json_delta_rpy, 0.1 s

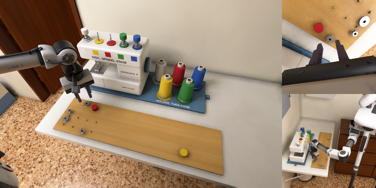R 569 256 60, 0 0 -100, -91 42 0, 36. Base. Camera 342 -194 588, 54 37 -76, 55 -83 -1

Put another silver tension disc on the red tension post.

{"arm": {"position": {"x": -0.2, "y": 0.3, "z": -1.4}}}
